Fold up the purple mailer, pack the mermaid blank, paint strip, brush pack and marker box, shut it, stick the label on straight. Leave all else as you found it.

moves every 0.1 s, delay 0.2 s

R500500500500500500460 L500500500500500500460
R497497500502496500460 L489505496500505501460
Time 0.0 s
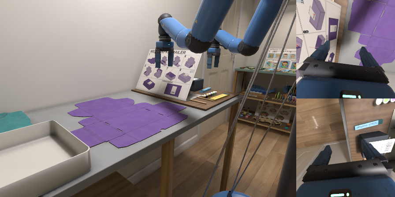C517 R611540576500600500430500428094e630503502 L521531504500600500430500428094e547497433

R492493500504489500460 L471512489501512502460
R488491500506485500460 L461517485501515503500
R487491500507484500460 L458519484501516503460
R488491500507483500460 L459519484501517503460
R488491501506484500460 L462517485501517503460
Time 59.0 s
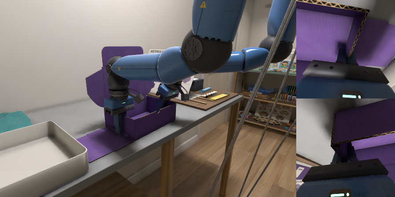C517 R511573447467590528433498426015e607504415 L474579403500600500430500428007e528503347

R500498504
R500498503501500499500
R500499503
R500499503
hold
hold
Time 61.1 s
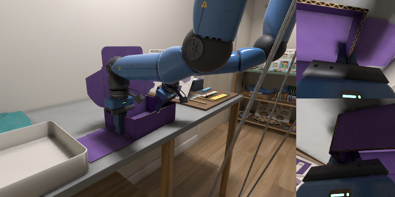C517 R512576448473591532434507425028e603504416 L474579403500600500430500428007e528503347

R498497502
R500497502
hold
R501499502
hold
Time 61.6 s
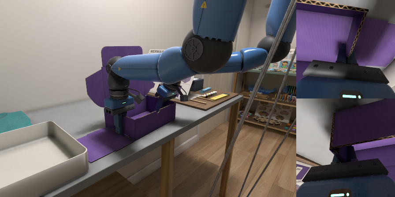C517 R511574448467590528434500425013e606504415 L474579403500600500430500428007e529503347

R501498502
hold
hold
hold
R500504502499501500508
R500508502
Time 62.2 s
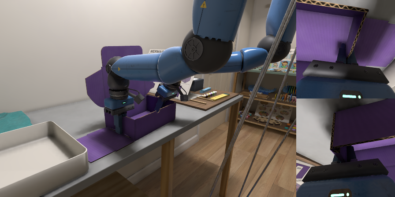C517 R511574448468590529434501425013e606504415 L474579403500600501430501428007e529503347

R500510502
R500513502
R500514502500501500508
R501513502501501499514
R502512504506501495500
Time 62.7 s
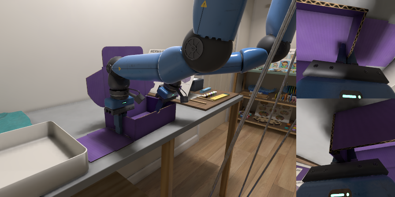C517 R511576448467590528434499425015e605504416 L474579403500600500430500428007e528503347

R503511506510500492500
R501510505508500494500
hold
hold
R497506500500502504500 L497502497500498500527
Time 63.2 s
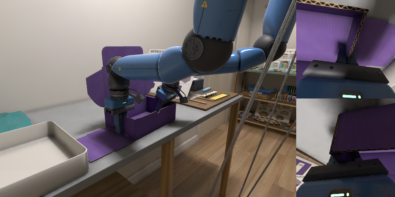C517 R512576449476591535435512425028e602504416 L474579403500600500430500428007e528503347

R496503499497502506472 L494497495500496500500
R497502500496501506500 L494494497500497500500
R498500500496501505500 L497491499
R500500500498501503500 L500483500
L501474500
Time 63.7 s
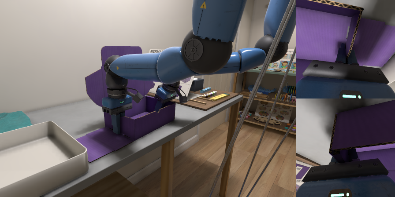C517 R510576448469591528434501425014e605504416 L473576401500600500433499426024e529504346

R501500501501500501500 L500463499
R501500501 L497456497500499499466
R503500504500500501500 L491458490
R507500508 L485466484501500499500
R514500515499500503500 L483485481505500495500
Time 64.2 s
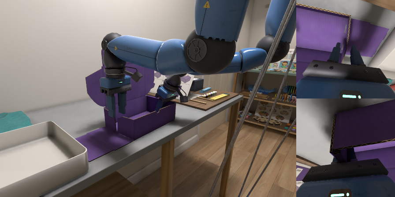C517 R512576449468591528434500425013e606504415 L471556400500600500434500425034e529504345

R522500522497500504500 L483502481509500491500
R528500528496500504500 L487511484512500489500
R529500530496500505500 L491512489513500489500
R524500525497501504500 L493514491512500489500
R517500519498501502500 L493517491512500489500
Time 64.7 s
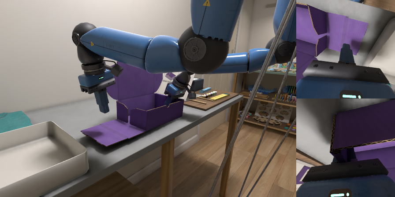C517 R524576461462590522434491425013e615504413 L463556391516597518436524428000e525503344

R509501510499500501500 L493520490513500489500
L494522490513500489500
L494523491512500489500
R500500500 L495523492511500490500
L497518495507500494500
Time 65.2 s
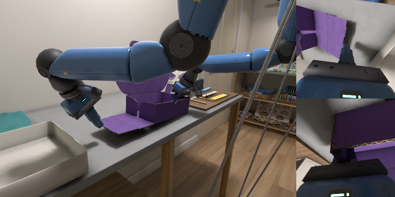C517 R529576466461590520434488426013e617504412 L460567385537584541444555438000e514501343

L499513498
L501507499
hold
hold
hold
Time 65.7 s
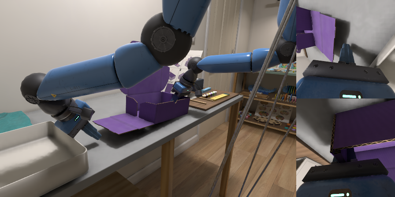C517 R529576466461590520434488426013e617504412 L459573384541579546447562441000e508499343

hold
R500501500 L501499500
hold
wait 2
L508497511503499497500
L516492521506499494540
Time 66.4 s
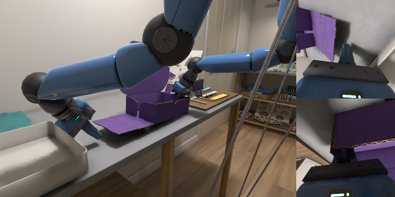C517 R529576466461590520434488426013e616504412 L459573384541579546447561441000e509499343

R499500501502500499500 L517482520508500493540
R498500502504499498500 L515473516510500492540
R497500501505499497500 L516473517511500490540
R498501499505500497500 L517479519511500490540
R498500499505500498500 L520487524508500494540
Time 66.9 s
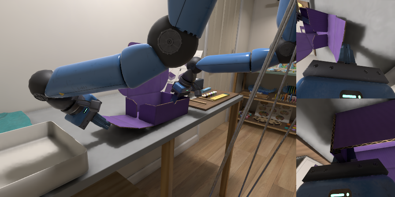C517 R528576467464590523434493425013e615504413 L467564393549567556456575450016e512500343

R498501499503500499500 L525493528503500498535
R499503500502500500500 L529497532
R500506500501500501500 L531500535
L531501535500500500500
L528503532498500502500
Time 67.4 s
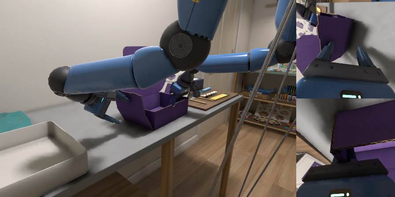C517 R528576467469591528434500425013e615504413 L478559406554558561462582457073e519502344

L522504526493500506500
L516503520489500510500
L511503514487500512500
L506504508486500513500
L503505505485500513500
